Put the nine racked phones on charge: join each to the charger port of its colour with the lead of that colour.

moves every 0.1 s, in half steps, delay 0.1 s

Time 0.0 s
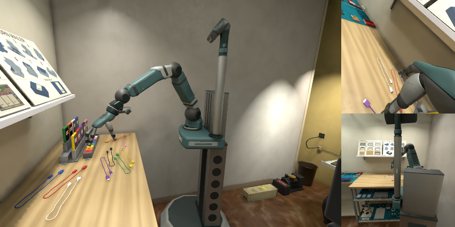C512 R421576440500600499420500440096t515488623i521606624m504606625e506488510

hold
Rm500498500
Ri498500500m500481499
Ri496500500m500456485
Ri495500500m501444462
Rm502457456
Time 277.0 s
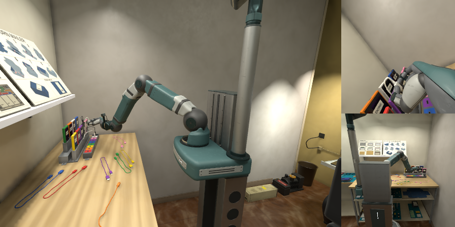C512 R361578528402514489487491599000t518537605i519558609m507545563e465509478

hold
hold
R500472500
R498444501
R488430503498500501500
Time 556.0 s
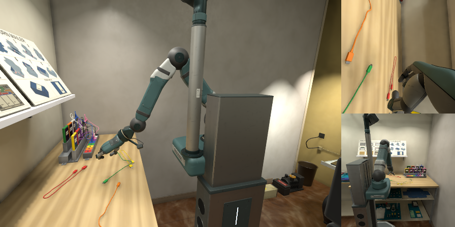C512 R422599447458579545427500432016t517525606i517569608m506544574e508479445

B565500501
B567500501
B568500501
B567500500
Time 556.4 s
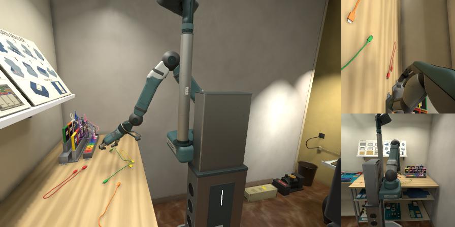C512 R414599474458579545427500432016t517525606i517569608m506544574e501479472

B564500500
B560500500
B554500500
B546500500
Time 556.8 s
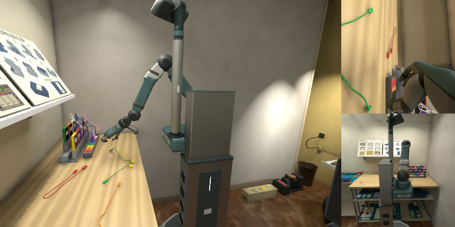C512 R407599500458579545427500432016t517525606i517569608m506544574e493479499

R502498499 B537500500
B527500501
B517500501
B507500500
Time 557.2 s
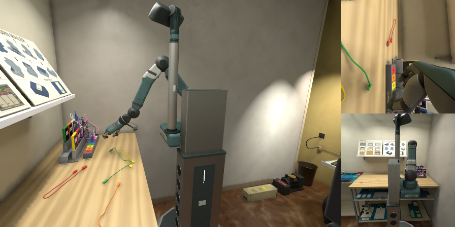C512 R403599514458579545427500431016t517525606i517569608m506544574e489479515

hold
hold
hold
hold
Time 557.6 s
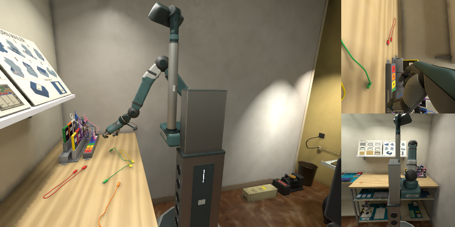C512 R403599515458579545427500432016t517525606i517569608m506544574e489479517

hold
hold
R498524507
R496550511500502500500
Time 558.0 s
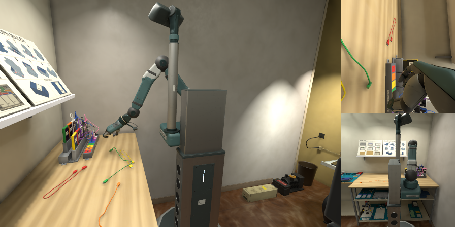C512 R403600516458579545427500432016t517525606i517569608m506544574e487480517

R494564515500504500500
R493562514
R495552509
R497542505
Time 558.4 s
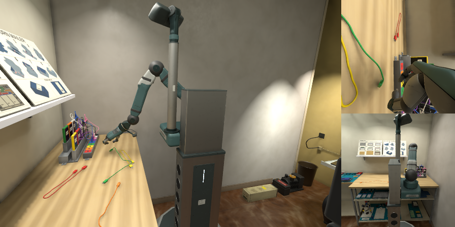C512 R402612518459579546426500433016t517525606i517569608m506544574e479486517

R497524503
R500506500498500501500
hold
hold
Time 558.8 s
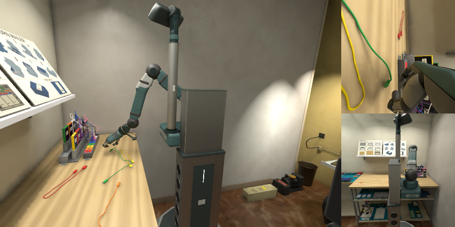C512 R401616519459579546425500433016t517525606i517569608m506544574e475491517

R500500500500500500500
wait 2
R502510499507494496500t500502500i500498500
R502520496514488491500t500500499i500498499m500500499
R502522496512488490500t500501500i500499500m500500501
